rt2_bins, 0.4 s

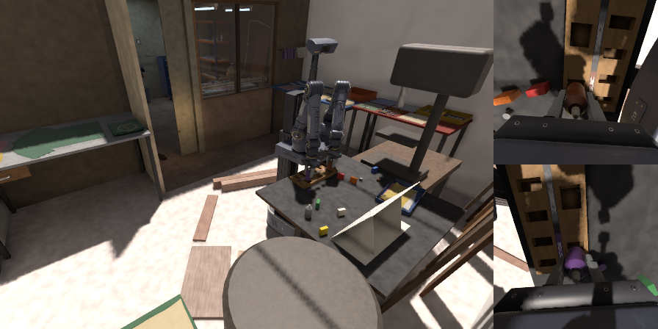R 253 -329 883, 0 -1 -100, 99 -11 1, 36. L 278 -110 880, 0 0 -100, -99 11 0, 37. Base. Camera 988 -1538 1759, -64 58 -51, 67 74 0

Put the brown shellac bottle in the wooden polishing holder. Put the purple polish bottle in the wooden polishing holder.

0 128 129 122 128 128 128 184 128 128 124 128 128 128 183 128 128 128
